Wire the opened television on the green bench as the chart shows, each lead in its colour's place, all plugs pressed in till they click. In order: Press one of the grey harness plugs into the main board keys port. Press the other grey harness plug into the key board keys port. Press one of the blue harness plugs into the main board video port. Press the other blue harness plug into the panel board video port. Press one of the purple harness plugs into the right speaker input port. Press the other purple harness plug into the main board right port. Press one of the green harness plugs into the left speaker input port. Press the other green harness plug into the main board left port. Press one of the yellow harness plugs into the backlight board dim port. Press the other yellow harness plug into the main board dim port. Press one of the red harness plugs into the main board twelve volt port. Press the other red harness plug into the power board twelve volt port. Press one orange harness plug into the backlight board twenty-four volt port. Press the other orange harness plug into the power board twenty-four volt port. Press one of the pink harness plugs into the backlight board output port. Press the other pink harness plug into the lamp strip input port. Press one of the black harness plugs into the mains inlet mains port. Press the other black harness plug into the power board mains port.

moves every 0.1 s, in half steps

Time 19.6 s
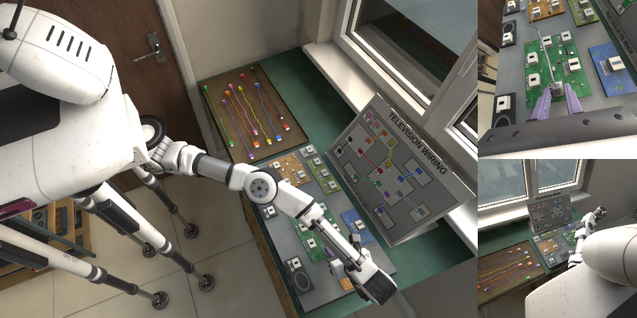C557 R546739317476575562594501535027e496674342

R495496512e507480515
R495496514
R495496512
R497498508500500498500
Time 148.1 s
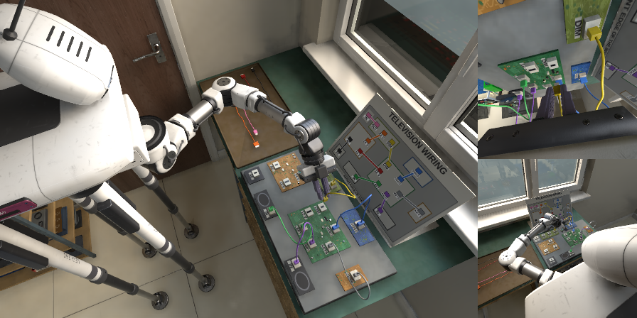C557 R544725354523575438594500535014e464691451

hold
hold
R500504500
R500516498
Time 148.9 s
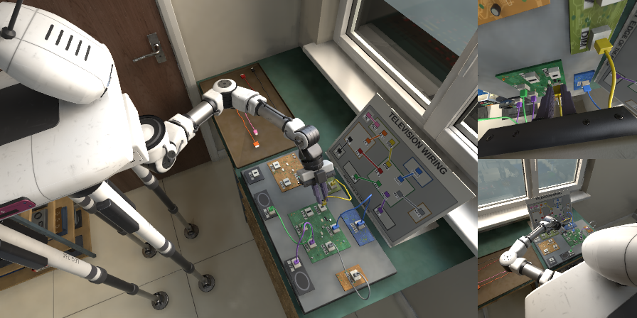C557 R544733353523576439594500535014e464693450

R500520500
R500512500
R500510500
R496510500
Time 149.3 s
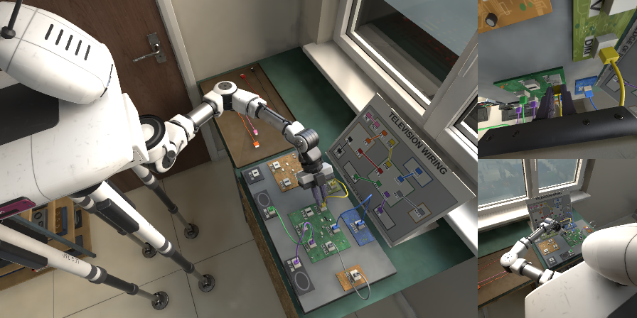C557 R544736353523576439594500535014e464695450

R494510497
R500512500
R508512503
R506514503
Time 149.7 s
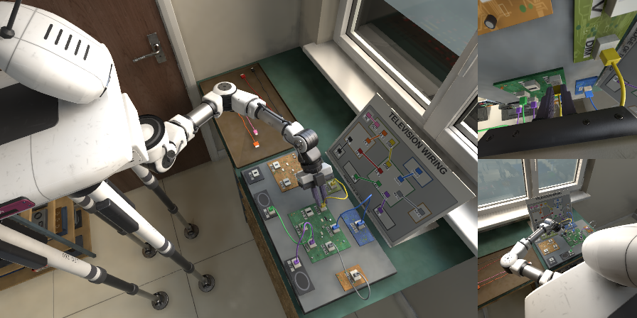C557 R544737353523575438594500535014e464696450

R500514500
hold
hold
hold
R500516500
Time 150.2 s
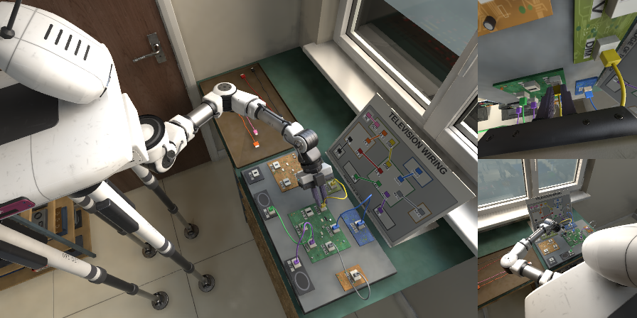C557 R544737353523575438594500535014e464696450

R500518500
R500520500
R502522500
hold
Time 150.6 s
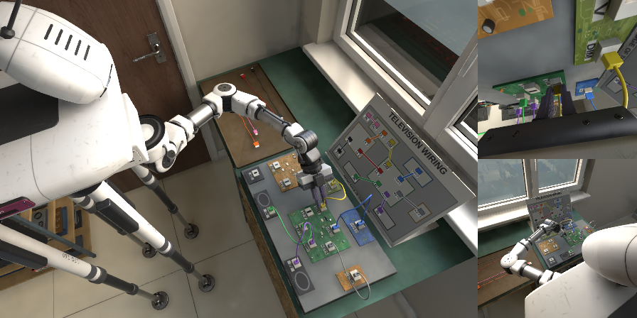C557 R544738353523575438594500535014e463697450

hold
hold
R500510500
R500504500504500502513
hold
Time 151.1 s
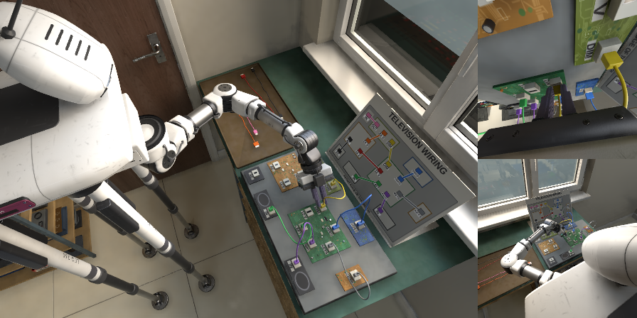C557 R544738353523575439594500535014e463697450

hold
hold
hold
R500498500
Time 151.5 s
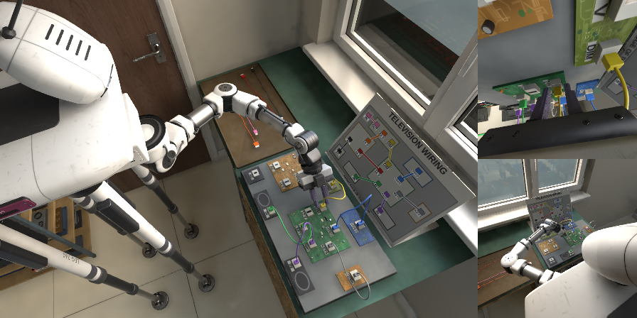C557 R544739353523576439594500535027e464697450

R500498500
hold
hold
R497492506
R495482514e491488509
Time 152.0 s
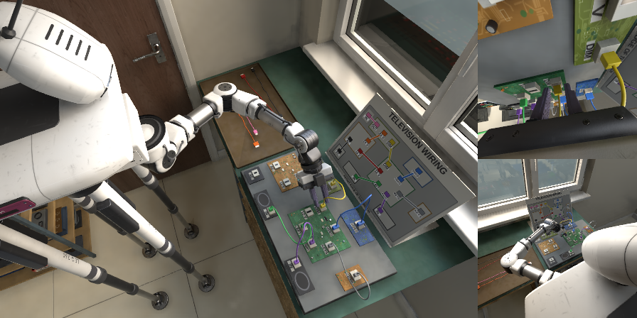C557 R544737354523576439594500535027e464696450

R488470521e482482517
R478460526e474478522
R463452531
R449452532500498500500
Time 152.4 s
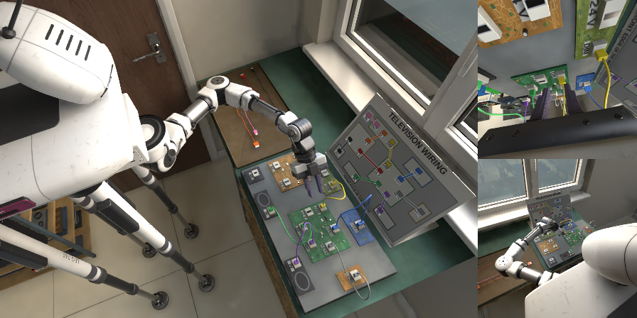C557 R537728360523576439594500535027e458692455

R442458541
R443466553498498500500e427492536
R453476572e421496533
R464484587500498502505e421504527
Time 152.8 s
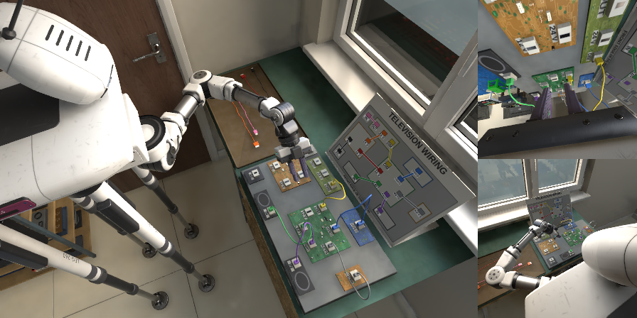C557 R526721373524576439593500537027e443690462

R477490598500498502500e428510520
R485496603498498500500e432514514
R493502606e439516511
R497502606500498500500e453510506
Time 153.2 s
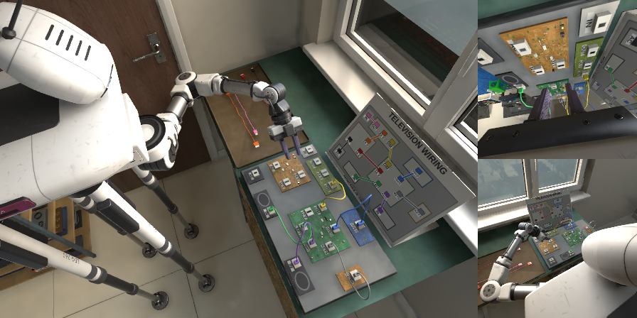C557 R523721396526575439592500538032e428693465

R497502606500498500500e457510504
R495502606e466506503
R497504606500498502500e474504502
R497504606500496502500e476500502
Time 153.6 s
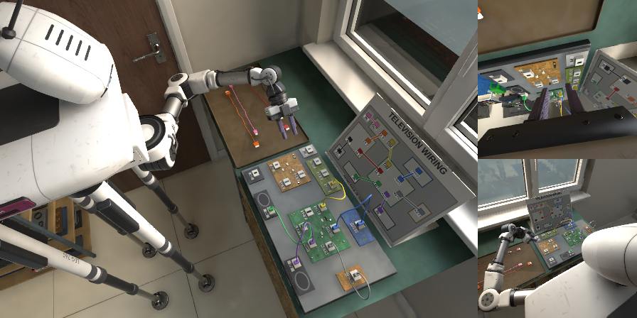C557 R522721419526575439592500540032e420694466

R497506606e482504500
R497510604500498500500e486502501
R497524596498498500500e492506499
R496538588500498500500e496512498
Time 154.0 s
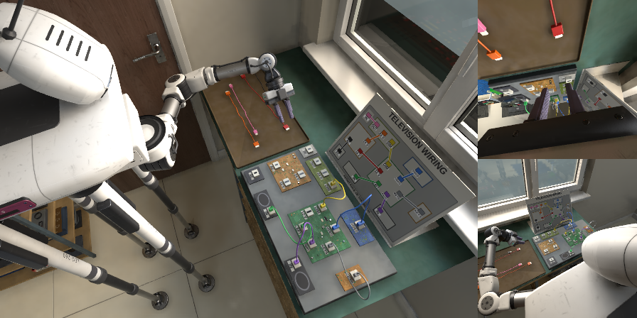C557 R522725441528574439591500542032e417695466

R497550576500498500500e500518496
R498554562
R500544544500498500500
R500530528
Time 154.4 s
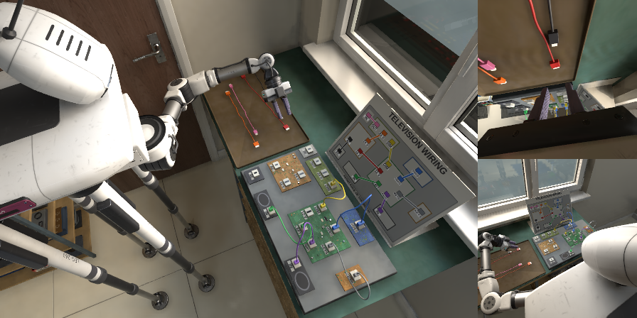C557 R521734453529574439590500543032e418699465

R499516514
hold
hold
hold
R502510498500498500500
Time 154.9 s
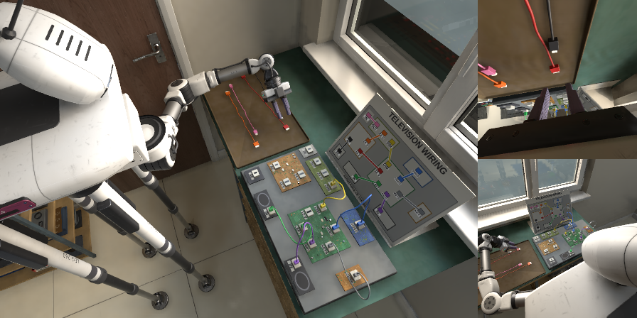C557 R521736454529574439590500543032e418700465

R503524494498496498500
R505538490496496498500
R507546489494496497500e497526492
R505544490
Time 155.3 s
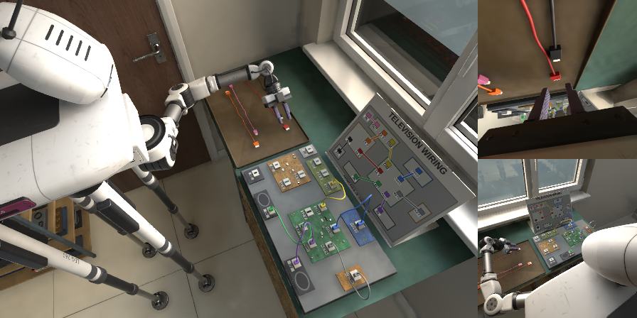C557 R522743452531572438589500545032e417705464

R503534494
R500524498
R500514500
R500506500
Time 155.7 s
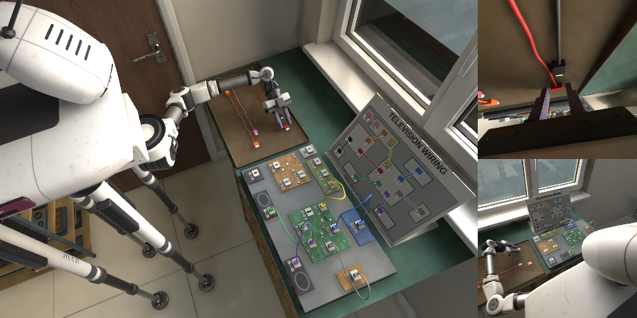C557 R522749452532571438589500546032e417708463

hold
hold
R502500500498498498500
R502502500498498498468
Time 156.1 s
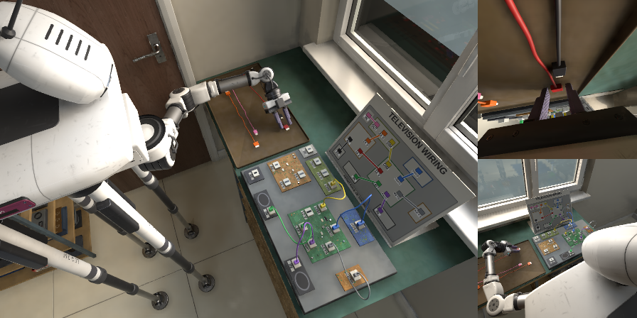C557 R523749451533571437589500546032e417709462

hold
hold
hold
hold
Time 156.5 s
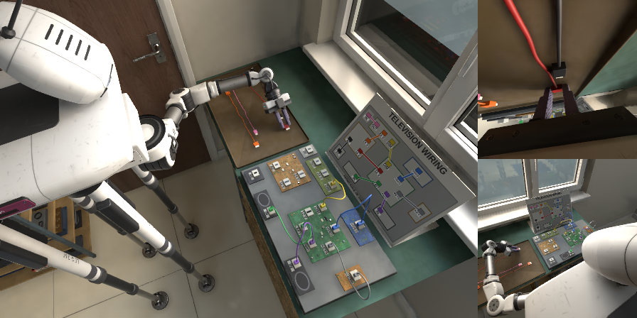C557 R523749451533571437589500546020e417709462

hold
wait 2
R500490500
R500478498502500502500
R500462496510500505500
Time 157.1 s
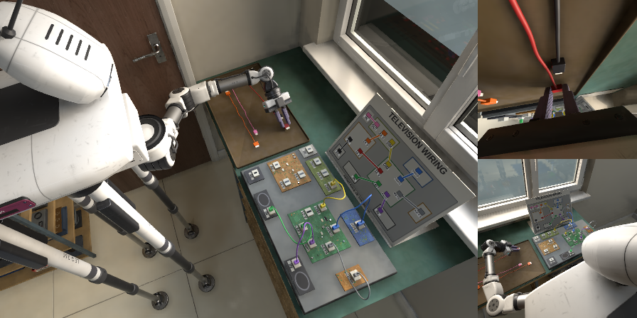C557 R523747451533571438589500546020e417708463

R501446490517502508500e501448516
R502434476523502510500e506430519
R506430460529502513500e513416517
R507432446533502513500
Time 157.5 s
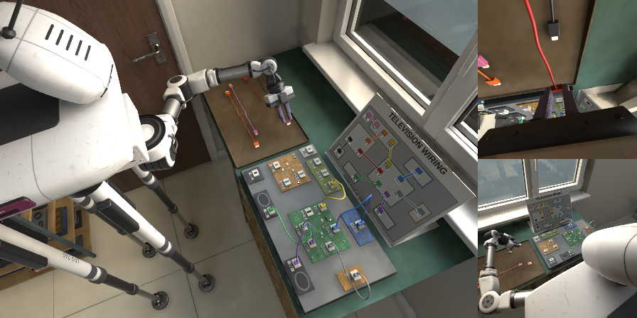C557 R523734446526583451589499545020e418694466

R508438434533502515500
R509450426531502515500
R509464422531502515500e555418493
R509478417533502515500
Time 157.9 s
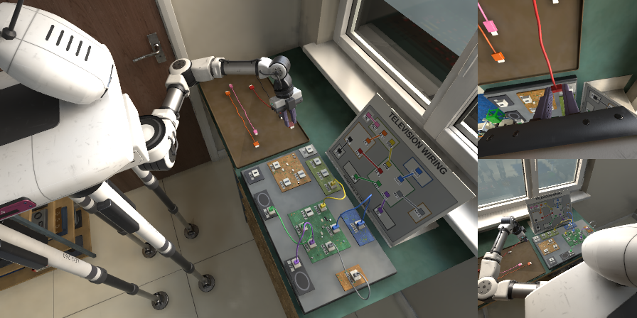C557 R525723431516595472590498544020e428676466

R510488411533502515500
R510496409533502515500
R510500409533502515500e598442457
R510500407533504513500e603440443
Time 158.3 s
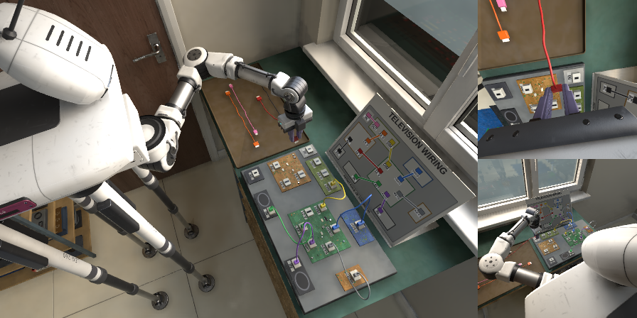C557 R527722411504600497591497542020e447662460

R512500407533502513500
R510500407533502515500
R510500407533502515500
R510500407533502515500e602472397
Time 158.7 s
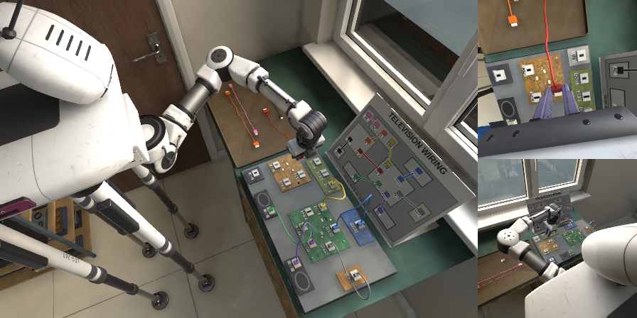C557 R529722391494597522592497539020e471654443

R510500407531502515500
R510498407531502513500
R510502407533502513500
R510510409533502515500e570510364
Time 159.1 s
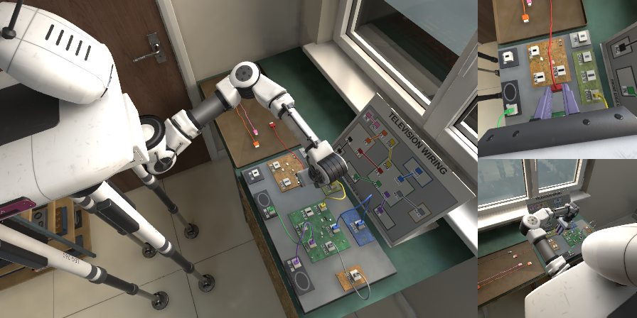C557 R532722371484588545593498537020e490653417

R510518411533502515500e555502354
R509522418531504513500e541506359
R506524430527504510500e528510370
R504522450519502508500e516518407
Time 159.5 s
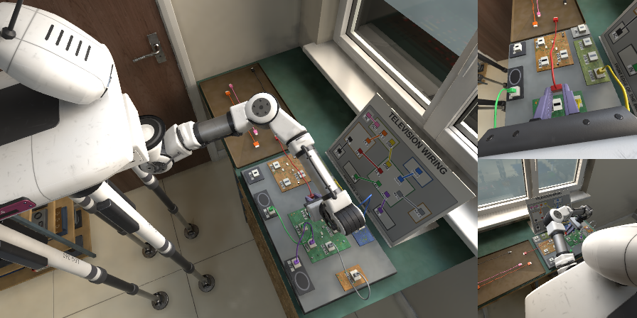C557 R534726353476573564594499535020e500654387

R505514466512500505500e509520443
R501508484
hold
hold
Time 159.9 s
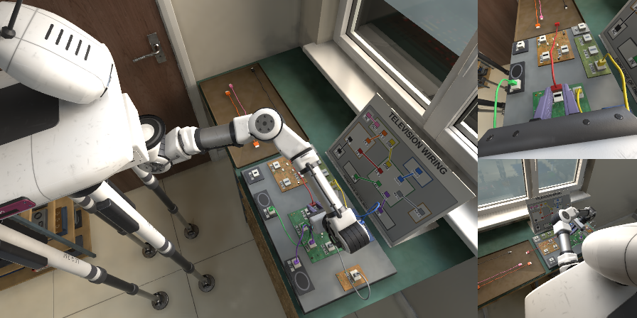C557 R534728349475569568594500535020e501657379

hold
hold
R498512498
R494522495496500500500
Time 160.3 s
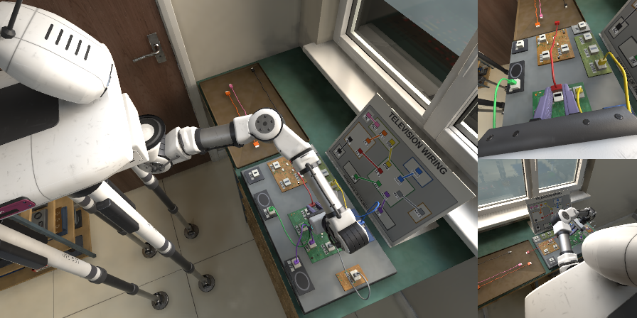C557 R534730349475569567594500535020e501658379

R492530495
R494528497496500500500
R496522498
R498514498
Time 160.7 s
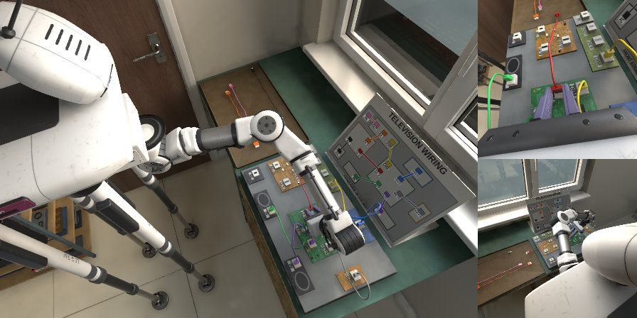C557 R533735348475571566594501535020e502661380

R500510500
R500510500
R496510498
R494510497
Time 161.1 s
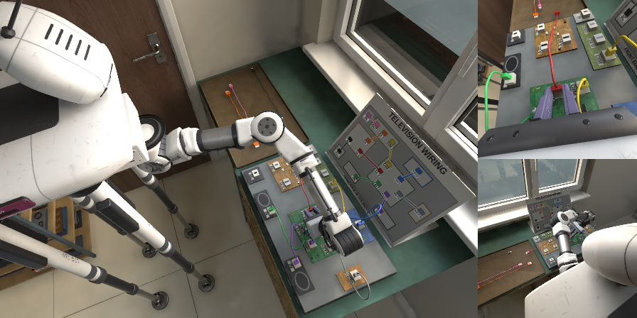C557 R532737348475571566594500535020e502662380

R502510500e498498500
R510512503
R506514503
R502512500
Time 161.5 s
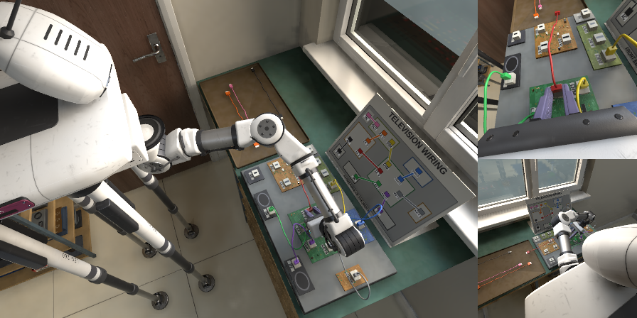C557 R533737348474570566593501536020e502662379

R500512500
hold
hold
R500514500
R500516500
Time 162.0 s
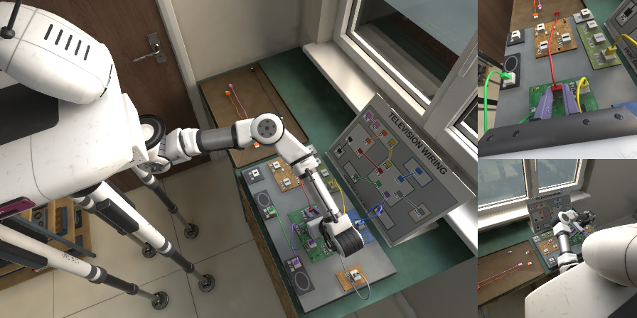C557 R533737348475570566594500535020e502662379

R500520500
R500516500
hold
hold
R500510500
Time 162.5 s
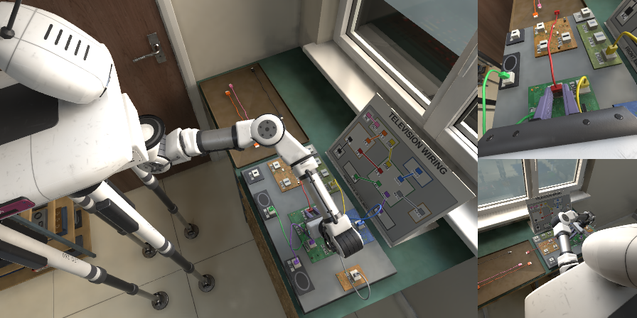C557 R533738348475570567594500535020e502663379

R500504500496500500513
R500502500
hold
hold
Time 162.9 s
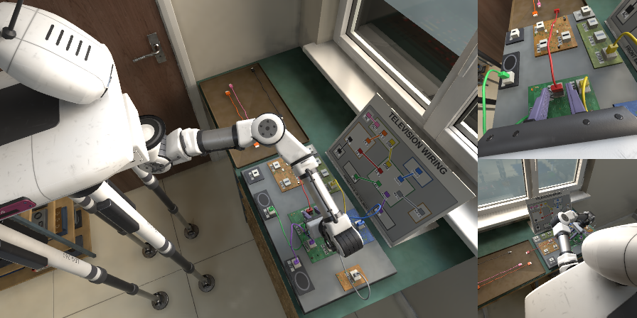C557 R533738348475571566594501535033e502663379

hold
hold
hold
R502490498
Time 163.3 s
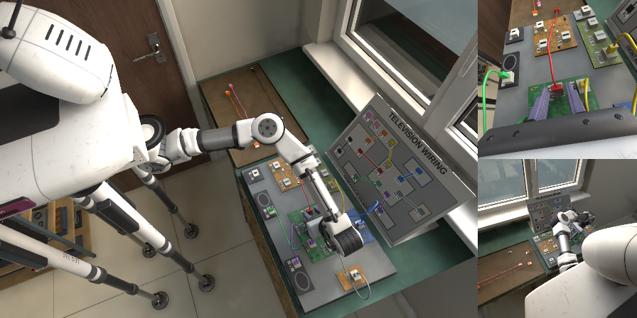C557 R533738348475571566594501535033e502663380

R502476496
R500458500e494472503
R499446512e491460513
R495444534500502500500
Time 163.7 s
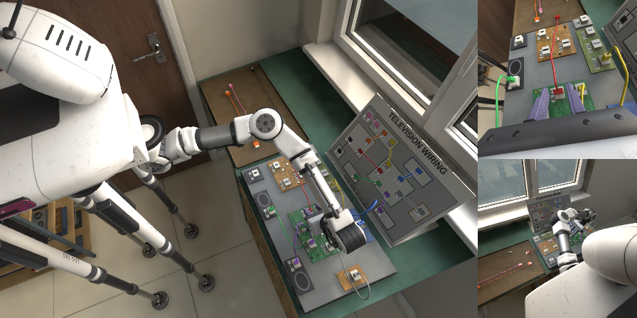C557 R533730349475571565594500535033e501657381

R491450557
R487464583502502500500e478456572
R483478599502502500500e471458580
R480488607500502500500e466462583
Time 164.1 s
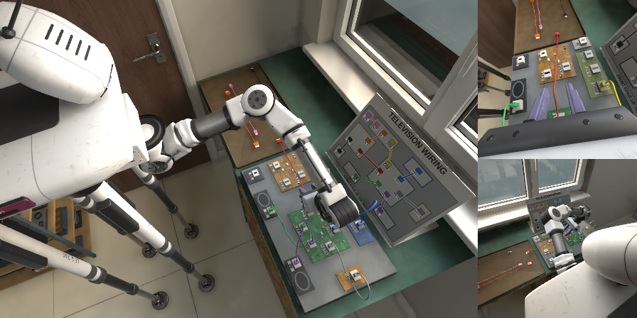C557 R530722365477571566594500533033e496648396

R480494609500502500500e462468583
R480498609e461472579
R480500607502502500500e457476575
R480502607502504502500e456478568
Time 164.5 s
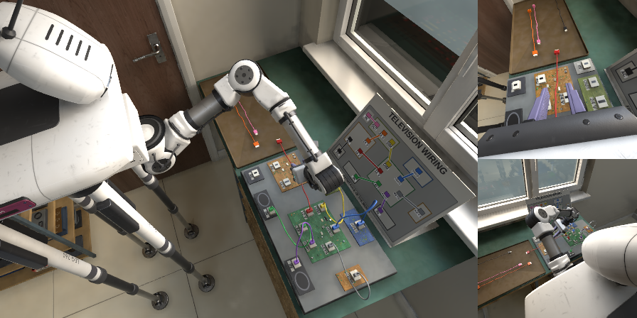C557 R526721389478571567595500532033e487641413

R483508605e454482564
R483522599500502500500e460496561
R484538591500502500500e468528569
R485552577500502500500e476542562
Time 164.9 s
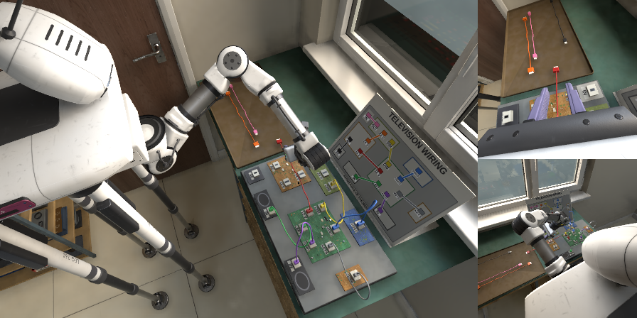C557 R522726410479571567595500530033e478642428

R488558563e484536543
R492548543502502500500e492524523
R496532528e497514512
R497516512
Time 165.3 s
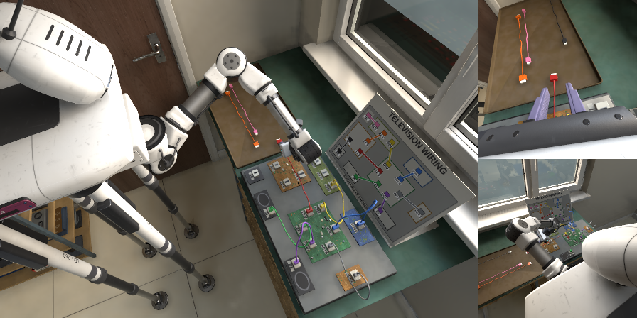C557 R520736421479570568596500529033e476647434

R500504504
hold
hold
R495506508498502500500
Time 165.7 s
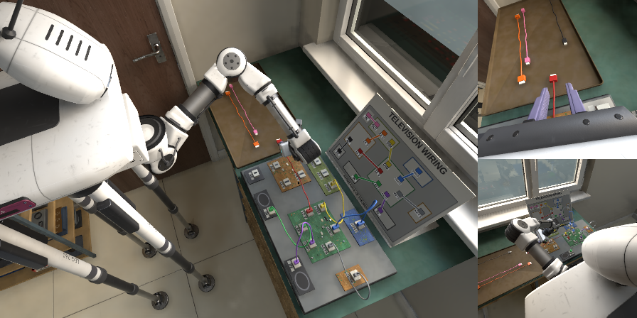C557 R520737421480570568596500529033e476648434

R490514517498504500500
R483522529498506500500
R479528538498508498500e471516538
R476532540496510498500e466526543
